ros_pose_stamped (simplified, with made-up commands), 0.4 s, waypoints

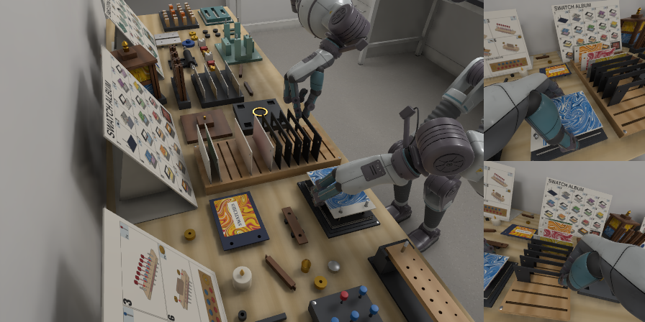R 738 -49 109, 14 28 -95, 93 -37 3, 0, tips 21 48 154, 25 68 156, 9 54 93. L 789 197 51, -11 -41 -90, -98 17 4, 96, tips 21 2 153, 30 -118 155, 6 -111 154. Base. Camera 1245 590 650, -33 -66 -67, -89 45 -1
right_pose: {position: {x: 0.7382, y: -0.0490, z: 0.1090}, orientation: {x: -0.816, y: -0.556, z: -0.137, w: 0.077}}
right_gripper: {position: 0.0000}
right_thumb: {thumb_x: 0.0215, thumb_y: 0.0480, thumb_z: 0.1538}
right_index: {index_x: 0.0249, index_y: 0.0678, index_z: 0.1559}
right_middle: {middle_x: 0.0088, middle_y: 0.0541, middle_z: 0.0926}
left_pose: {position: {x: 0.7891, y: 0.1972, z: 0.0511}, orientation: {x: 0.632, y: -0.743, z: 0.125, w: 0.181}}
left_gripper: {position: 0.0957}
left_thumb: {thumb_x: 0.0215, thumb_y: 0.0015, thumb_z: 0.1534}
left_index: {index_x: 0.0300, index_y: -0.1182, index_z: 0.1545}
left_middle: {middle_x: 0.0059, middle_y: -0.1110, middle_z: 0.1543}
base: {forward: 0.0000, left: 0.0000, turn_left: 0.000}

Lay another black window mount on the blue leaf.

right_pose: {position: {x: 0.7385, y: -0.0491, z: 0.1082}, orientation: {x: -0.816, y: -0.556, z: -0.137, w: 0.078}}
right_gripper: {position: 0.0006}
right_thumb: {thumb_x: 0.0234, thumb_y: 0.0655, thumb_z: 0.1467}
right_index: {index_x: 0.0277, index_y: 0.0484, index_z: 0.1478}
right_middle: {middle_x: 0.0088, middle_y: 0.0540, middle_z: 0.0869}
left_pose: {position: {x: 0.7877, y: 0.1965, z: 0.0458}, orientation: {x: 0.632, y: -0.743, z: 0.123, w: 0.183}}
left_gripper: {position: 0.0807}
left_thumb: {thumb_x: 0.0225, thumb_y: -0.0056, thumb_z: 0.1545}
left_index: {index_x: 0.0294, index_y: -0.1107, index_z: 0.1556}
left_middle: {middle_x: 0.0056, middle_y: -0.1109, middle_z: 0.1547}
base: {forward: 0.0000, left: 0.0001, turn_left: 0.000}
